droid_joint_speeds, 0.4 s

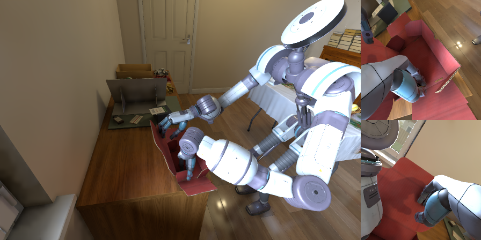R joints 69 12 -44 109 -8 -80 44, 811 60 163, 47 2 -88, 88 5 47, 28, tips 21 34 153, 30 82 155, 5 82 154. L joints 78 38 -45 93 66 -92 -46, 743 219 26, 3 38 -92, -11 92 38, 0, tips 24 -47 152, 33 -66 155, 6 -67 152. Torso joints 401. Base. Camera 926 737 726, -21 -80 -56, -97 23 4

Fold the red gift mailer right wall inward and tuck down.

[0.22, -0.05, 0.01, -0.36, 0.41, -0.10, -0.06, 0.76, 0.000, 0.000, 0.000, 0.000, 0.000, 0.000, 0.003, 0.002, 0.001, 0.00, 0.00, 0.00, -0.01, 0.00, 0.00, 0.00, 1.00, 0.000, 0.000, 0.000, 0.000, 0.000, 0.000, 0.000, 0.000, 0.000, -0.002, 0.000, 0.000, 0.000]
